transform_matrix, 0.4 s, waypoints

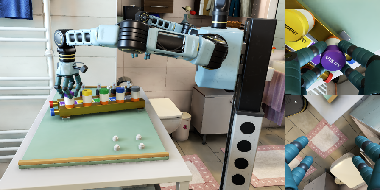R 474 -309 188, 0 0 -100, 96 -28 0, 70, tips 19 -44 132, 19 42 132, -19 41 132, -19 -41 132. L 604 279 111, 0 0 -100, 17 99 0, 16, tips 20 16 130, 19 -16 130, -19 -15 130, -19 16 130. Base. Camera 72 1133 432, 24 -92 -31, -96 -27 4
right matrix: 0.276 0.961 -0.004 0.474 0.961 -0.276 0.002 -0.309 0.001 -0.004 -1.000 0.188; gripper: 0.070; thumb: 0.019 -0.044 0.132; index: 0.019 0.042 0.132; middle: -0.019 0.041 0.132; ring: -0.019 -0.041 0.132
left matrix: -0.986 0.168 0.000 0.604 0.168 0.986 0.003 0.279 0.001 0.003 -1.000 0.111; gripper: 0.016; thumb: 0.020 0.016 0.130; index: 0.019 -0.016 0.130; middle: -0.019 -0.015 0.130; ring: -0.019 0.016 0.130
base: 0.000 0.000 0.000

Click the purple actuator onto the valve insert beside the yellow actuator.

right gripper: 0.099; thumb: 0.019 -0.058 0.131; index: 0.019 0.058 0.131; middle: -0.019 0.058 0.131; ring: -0.019 -0.058 0.131
left matrix: -0.986 0.167 -0.002 0.593 0.167 0.986 0.004 0.281 0.002 0.004 -1.000 0.144; gripper: 0.089; thumb: 0.019 0.058 0.130; index: 0.019 -0.057 0.129; middle: -0.019 -0.056 0.130; ring: -0.019 0.056 0.130
